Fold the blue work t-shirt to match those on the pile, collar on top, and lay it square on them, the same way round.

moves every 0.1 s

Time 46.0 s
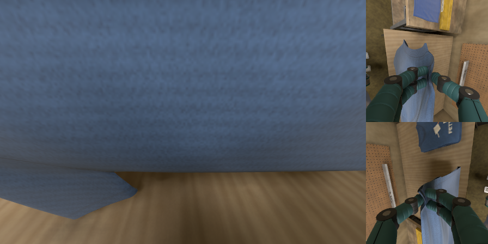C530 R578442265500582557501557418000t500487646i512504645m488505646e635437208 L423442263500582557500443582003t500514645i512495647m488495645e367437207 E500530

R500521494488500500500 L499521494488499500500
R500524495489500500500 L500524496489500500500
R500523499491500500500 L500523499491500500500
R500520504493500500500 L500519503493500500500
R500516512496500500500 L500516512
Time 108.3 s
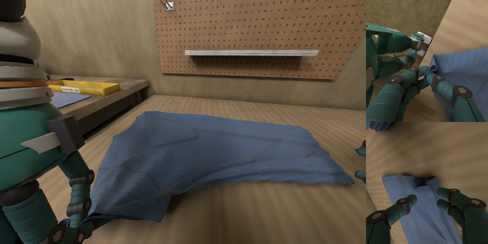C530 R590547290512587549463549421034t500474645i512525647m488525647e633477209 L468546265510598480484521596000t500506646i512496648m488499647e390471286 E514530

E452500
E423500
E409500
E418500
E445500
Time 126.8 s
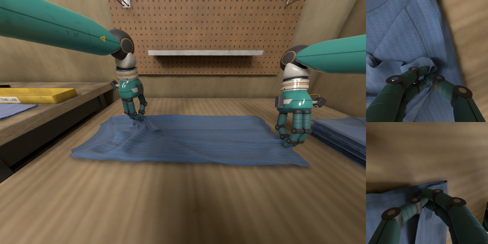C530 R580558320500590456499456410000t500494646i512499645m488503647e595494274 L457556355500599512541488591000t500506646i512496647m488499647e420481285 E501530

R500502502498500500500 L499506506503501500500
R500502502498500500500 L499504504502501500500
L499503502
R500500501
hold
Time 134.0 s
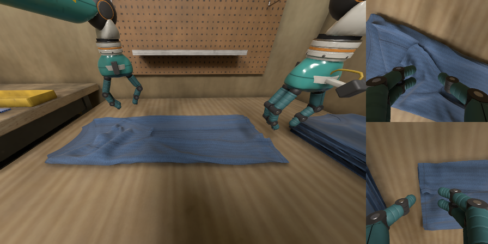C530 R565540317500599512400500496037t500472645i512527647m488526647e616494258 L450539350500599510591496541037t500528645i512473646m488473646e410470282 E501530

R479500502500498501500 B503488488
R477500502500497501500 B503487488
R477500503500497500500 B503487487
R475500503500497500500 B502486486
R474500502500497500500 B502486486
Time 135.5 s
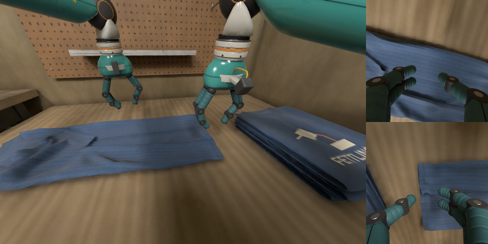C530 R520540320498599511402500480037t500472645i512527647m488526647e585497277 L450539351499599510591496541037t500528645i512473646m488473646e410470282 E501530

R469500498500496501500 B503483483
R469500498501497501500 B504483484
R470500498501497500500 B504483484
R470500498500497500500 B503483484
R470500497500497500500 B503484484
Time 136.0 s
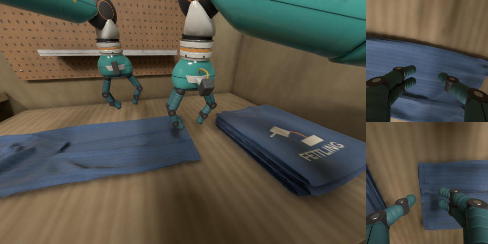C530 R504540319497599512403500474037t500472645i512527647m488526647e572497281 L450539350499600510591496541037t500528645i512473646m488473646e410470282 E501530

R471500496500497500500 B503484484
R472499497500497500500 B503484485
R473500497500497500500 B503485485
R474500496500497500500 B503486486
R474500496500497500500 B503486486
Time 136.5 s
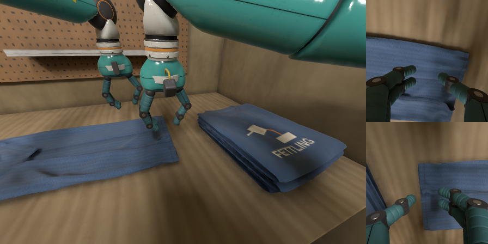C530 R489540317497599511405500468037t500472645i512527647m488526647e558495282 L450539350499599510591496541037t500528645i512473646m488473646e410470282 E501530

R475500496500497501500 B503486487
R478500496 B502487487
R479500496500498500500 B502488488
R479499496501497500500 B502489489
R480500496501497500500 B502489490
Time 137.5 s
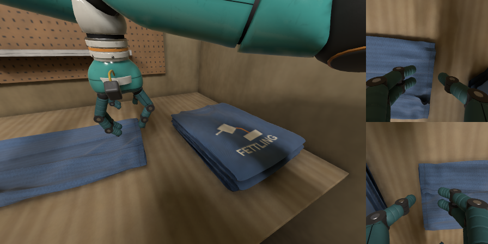C530 R468540313495599511408500461037t500472645i512527647m488526647e540492281 L450539350499599510591496541037t500528645i512473646m488473646e410470282 E501530

R490500498500499500500 B501495495
R491500498 B501495496
R493500498500499500500 B501496496
R495500498 B500497497
R496500499
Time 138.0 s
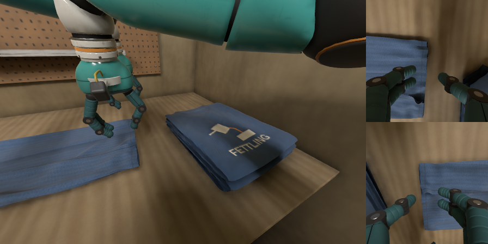C530 R463540311495599511409500459037t500472645i512527647m488526647e535491280 L450539350499599510591496541037t500528645i512473646m488473646e410470282 E501530

B500499499
hold
hold
hold
hold
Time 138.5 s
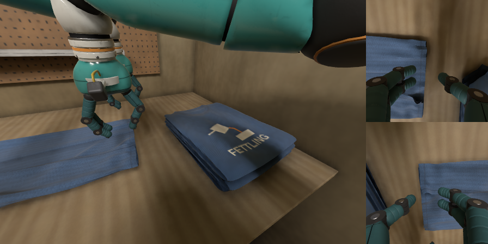C530 R463539311495599511409500459037t500472645i512527647m488526647e535491280 L450539350500599510591496541037t500528645i512473646m488473646e410470282 E501530

hold
R500503500 L498503500
R500506500 L496506501
R499510499 L493511502499500501500
R498514498 L491514502
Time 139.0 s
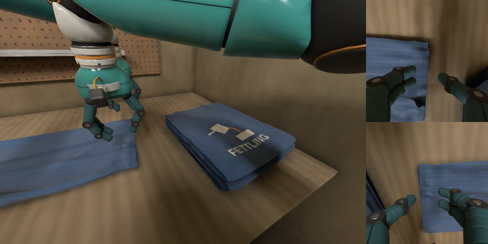C530 R463543311495599511409500459037t500472645i512527647m488526647e535492279 L448543351499600509591497541037t500528645i512473646m488473646e410471282 E501530

R499517498499499499500 L491517501499500502500
R499518499 L491519501
R499520500 L493521501499500501500
R500521500 L493521501499499501500
R500518500 L495519501
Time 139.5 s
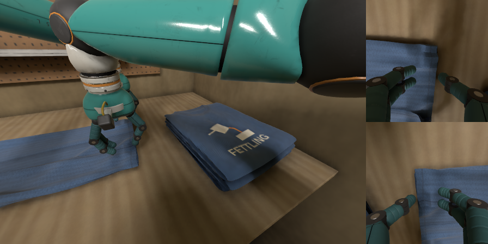C530 R462553311496599510409500459037t500472645i512527647m488526647e534497277 L444553351496600508591500541037t500528645i512473646m488473646e412477282 E501530

R500515500 L497517501
R500512500 L498514500
R500509500 L499509500
L499504500
hold
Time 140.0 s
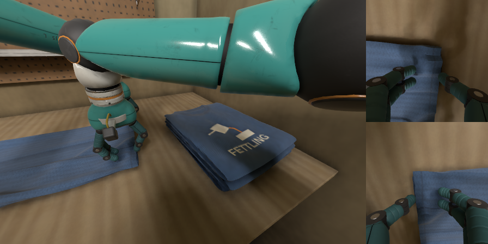C530 R462558311496599510409500459037t500472645i512527647m488526647e533499276 L443558351496600508591500541037t500528645i512473646m488473646e413480282 E501530

R500500500 L500500500
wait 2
R500502500 L500502500
R500503500 L500503500
R500504500 L500504500
R500503500 L500504501
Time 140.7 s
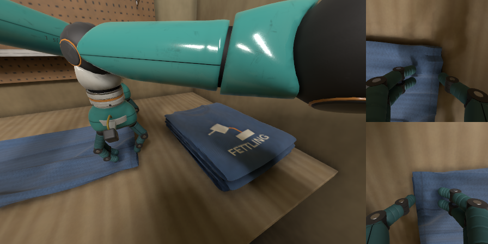C530 R462559311496599510409500459037t500472645i512527647m488526647e533500276 L443560351496600508591500541037t500528645i512473646m488473646e413481282 E501530

R500503500 L500504500
R500504501 L500504500
R500504501 L500504500
R500504500 L500504500
R500504500 L500503501
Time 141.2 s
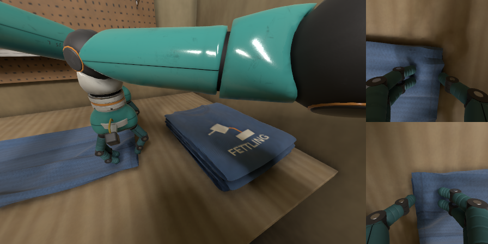C530 R462561311496599510409500458037t500472645i512527647m488526647e533500275 L443562352496600508591500541037t500528645i512473646m488473646e414482282 E501530

R500504501 L500503501
R500503501 L500504500
R500504501 L499504500
R500504501 L499505501
hold
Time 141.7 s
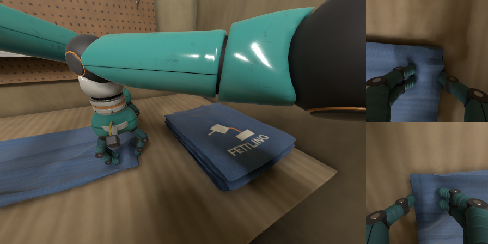C530 R462562311495599510409500458037t500472645i512526646m488526647e532501275 L443563352496600508591500541037t500528645i512474646m488474646e415483283 E501530

L500504500
Ri500501501m500501500 Lm500499501
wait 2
Rt500504500i500497501m500495500 Lt500495500i500504500m500503501
hold
Rt500504500i500497501 L500503501t500495500i500504500m500503501
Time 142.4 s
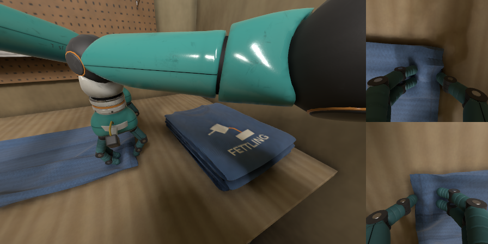C530 R462562311495599509409499458031t500475645i512524646m488522647e533501275 L443563352496600508591501541031t500524645i512476646m488475646e415483283 E501530

Rt500504500i500496500m500495500 Lt500495500i500504500m500504501
Rt500504500m500495500 L501503501t500495500i500504500
Rt500504500i500496500m500495500 Lt500495500i500504500m500504500
Rt500504500i500497501m500495500 L501503500t500495500i500505500m500504500
R502504502t500504500i500497501m500495500 Lt500495500i500505500m500504500
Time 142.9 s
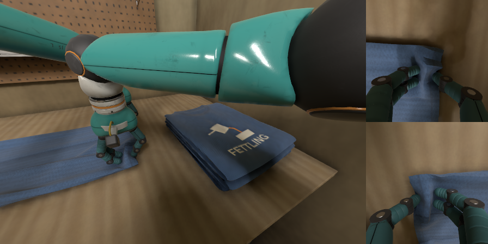C530 R462562311495599509409499458021t500481645i512521646m488517647e532501275 L443563352496600508591501541020t500517646i512481647m488479646e415483283 E501530

Rt500504500i500497501m500495500 Lt500495500i500505500m500504500
Rt500504501i500497501m500494500 Lt500495500i500505500m500504501
R503503502t500504501i500497501m500494500 Lt500495500i500506500
Rt500505500i500496501m500494500 Lt500495500i500506500m500504501
R502504502t500506499i500496500m500493499 L501504501t500494500i500507499m500505500
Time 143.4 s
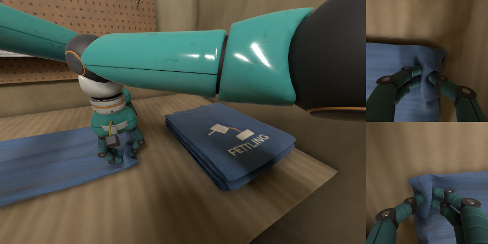C530 R462562311495599509409499458010t500487646i512516646m488511648e533501275 L443563352496600508591501541010t500511646i512486648m488482647e415483283 E501530

Rt500507499i500496500m500492499 Lt500494500i500507499m500506500
Ri500496501m500493499 Lt500494499i500507499m500506500
R503504502t500506500m500493499 Lt500493499i500507499
Rt500504500i500496501m500498499 L501504500t500497499i500503499m500501500
Rt500508496i500495498m500491496 Lt500485493i500513495m500511496
Rt500522488i500485494m500480491 Lt500473484i500523489m500521491
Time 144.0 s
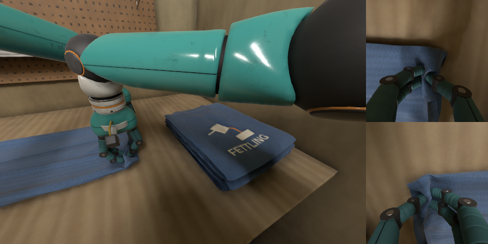C530 R461562311495599509409499458002t500491646i512513646m488508648e532501275 L442563352496600508591501541001t500505646i512489648m488486646e415483283 E501530

R503504502t500532480i500476489m500472485 Lt500466476i500530483m500528486
Rt500534477i500474488m500469483 Lt500468477
Ri500475488 Li500529484
Lt500470478m500524488
R502504501
L501504500
hold
hold
L501505500
hold
R502505501
hold
hold
R502504502
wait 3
R502502501 L501502500
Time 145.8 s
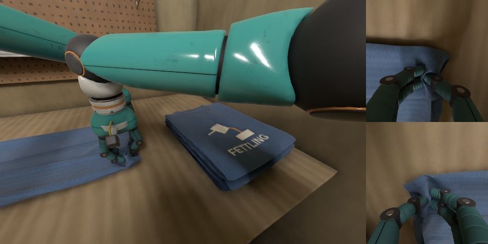C530 R462562311495599510409500458000t500492646i512510646m488508648e532501275 L442563352496600508591500541000t500503645i512489647m488489646e414483283 E501530

R502500501 L501500500
R502496501 L501496501
R501492501 L501492500
R500488500 L500488500
R500487499 L500487500
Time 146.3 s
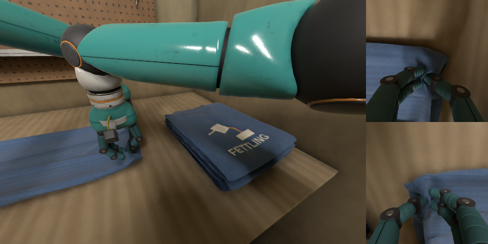C530 R462558311496599510409500458000t500492646i512510646m488508648e533499276 L443559352496600508591500541000t500503645i512490647m488489645e413480282 E501530

R500487499499501499500 L500487500
R500488500 L500488499
R499489499 L500489499500500499500
R500491499 L500491500
R500493500 L500493500
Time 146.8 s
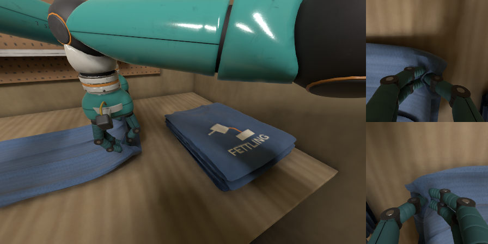C530 R462552311496600509409501459000t500492646i512510646m488508648e533496277 L443552352497600508591499541000t500503645i512490647m488489645e411477282 E501530

R500495500 L500496500
L500499500
R500500500
hold
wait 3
L500502499
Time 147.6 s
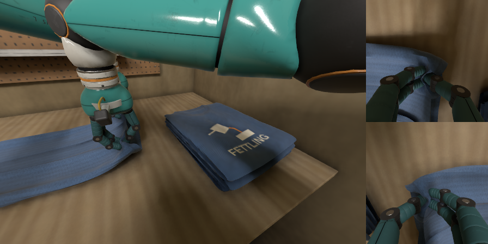C530 R462550311497600509409501459000t500492646i512510646m488508648e533496277 L443551352497600508591499541000t500503645i512490647m488489645e411476282 E501530

R500502500
hold
hold
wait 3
R500496499 L500497500
R500492499 L499493500
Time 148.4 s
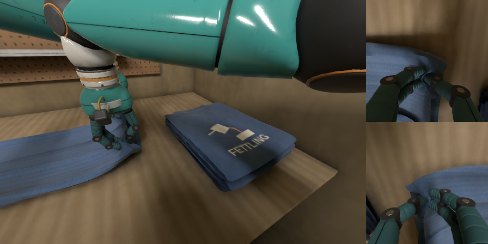C530 R462549311497600509409501459000t500492646i512510646m488508648e533496277 L443550352497600508591499541000t500503645i512490647m488489645e411476282 E501530

R500488500501500499500 L499487500501500499500
R499485499501500498500 L499484500501501498500
R499480498501500498500 L499480500
R499477498501500498500 L499477500501500498500
R499477499501500498500 L499476500
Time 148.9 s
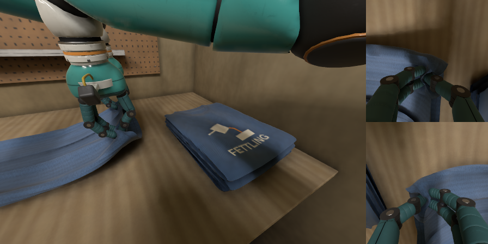C530 R462539310500599511409504459000t500492646i512510646m488508648e532491278 L442540352500599510591496541000t500503645i512490647m488489645e407471281 E501530

R499477499502500498500 L498477500501500498500
R499477499 L499476500501500498500
R499476499501500498500 L499476500501500498500
R499477499501500498500 L498477500501500498500
R498477499501500498500 L498477499501500498500
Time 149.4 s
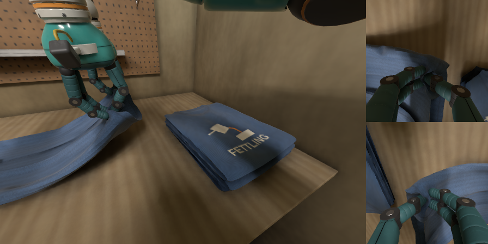C530 R461527310503599514409508459000t500492646i512510646m488508648e529484279 L441527352504599512591492541000t500503645i512490647m488489645e404465279 E501530

R498477499501500498500 L498476499501500498500
R498476498502499498500i500477488e496478502 L499476499502500498500
R499476498502500497500e497473503 L498477499502500498500
R499477499502500497500e496472501 L498477499502500498500
R498478500501500498500e495474500 L498477500501500498500
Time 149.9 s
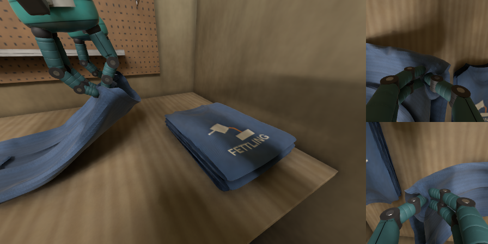C530 R460514309507598517410514459000t500492646i512510645m488508648e527472280 L440514352507599515590487541000t500503645i512490647m488489645e400460277 E501530

R498476500501500498500e495472498 L499475500502500497500
R499477499501500497500e494474497 L498478498
R498476499502500497500e493476496 L497476499502500498500
R498477498e493477496 L498476499502500497500
R498476498501500498500e493476494 L498477499502500497500
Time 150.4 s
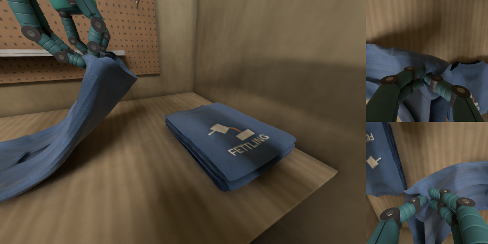C530 R459501309511597520410518459000t500492646i512510645m488508648e524458279 L439501351512597519590481540000t500503645i512490647m488489645e398455275 E501530

R498476499502500497500e491478492 L498476499502500498500
R497477499502500497500e491479492 L498477498502500498500
R497479499501500498500e492479492 L498479499501500498500
R498482499501500498500e494484493 L498483499501500498500
R499486499e495489494 L499485500
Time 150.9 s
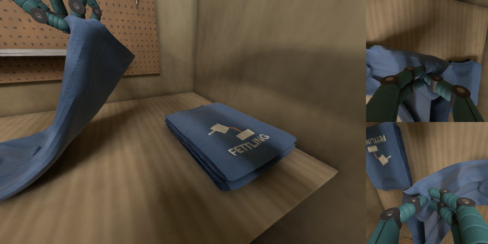C530 R458489308515596522411523460000t500492646i512510645m488508648e520447274 L438490351516596522589477539000t500503645i512490647m488489645e397450273 E501530

R499492499501500499500 L499491499501500499500
R500495500 L500495500
hold
hold
hold
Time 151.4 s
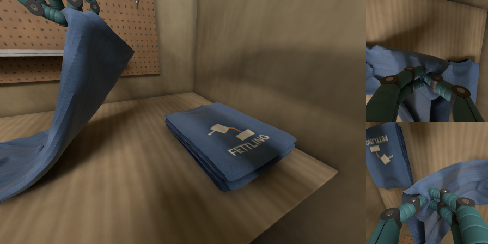C530 R458488308516596523412524460000t500492646i512510645m488508648e519445273 L438489351516596522589476539000t500503645i512490647m488489645e396449272 E501530

L500499500
hold
R500499500 L500499500
L500498500
hold
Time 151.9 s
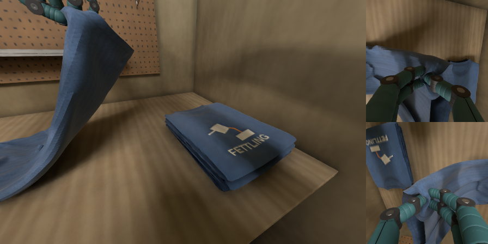C530 R458488308516596523412524460000t500492646i512510645m488508648e519445273 L438488351516596522589476539000t500503645i512490647m488489645e396449272 E501530

hold
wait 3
E507499
E529496
E561492
E593487
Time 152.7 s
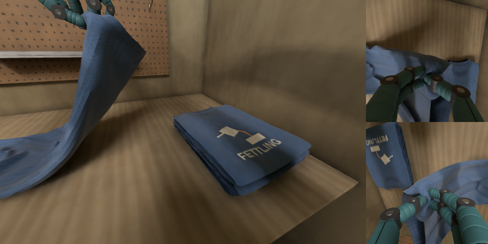C529 R467488312518596521408524469000t500492646i512510645m488508648e523446271 L451488356518596520592476530000t500503645i512490647m488489645e402449283 E507529

E614484
E617483
E602485
E571489
hold
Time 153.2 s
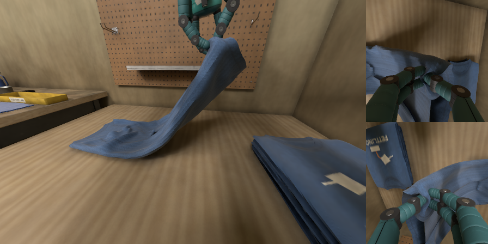C524 R517490317526596508406524523000t500492646i512510645m488507648e543447252 L527490363526596507594476477000t500503645i512490647m488489645e446451326 E539525

hold
hold
hold
hold
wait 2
R499503500 L500503500
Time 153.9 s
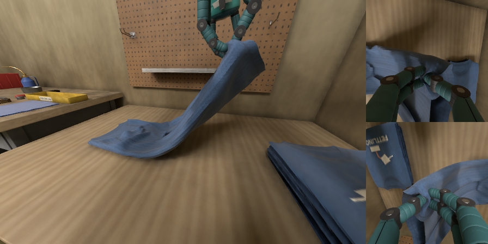C524 R522490316527596507407524528000t500492646i512510645m488507648e545448249 L535490361527596506593476471000t500503645i512490647m488489645e452451329 E542524

R499507501 L499508501
R499513502 L499513502500499500500
R498516503 L498516502
R498520503 L498520503
R498521503 L497522503
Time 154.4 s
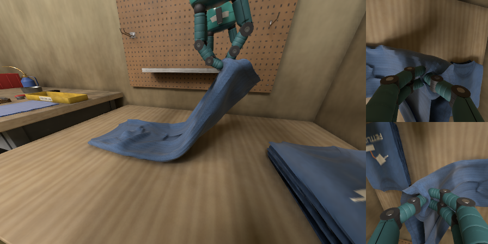C524 R521499317527596507407524528000t500492646i512510645m488507648e545452250 L534499362527596506593476472000t500503645i512490647m488489645e450455330 E542524

R497521503499500500500 L497521502
R498518503 L498518502
R499514502 L498514502
R499509501 L499510501
R499504500
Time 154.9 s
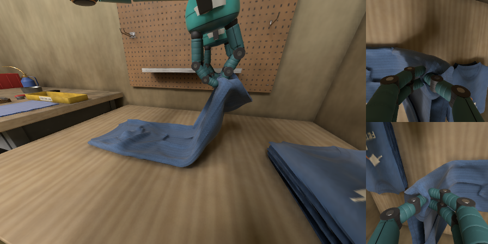C524 R520506318527596506407524528000t500492646i512510645m488507648e543457251 L533507363527596506593476472000t500503645i512490647m488489645e448459331 E542524

L500501500
hold
hold
L500500500500499500500
R500500500
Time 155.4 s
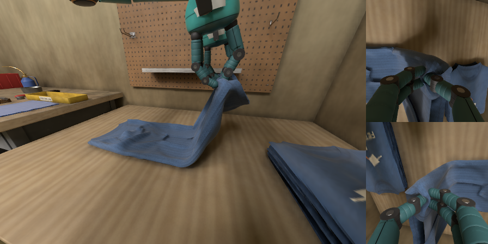C524 R520506318527596506407524528000t500492646i512510645m488507648e544457251 L533507363527596506593476473000t500503645i512490647m488489645e448459331 E542524

hold
hold
B499502500
B498505500
B496509500
B494514500
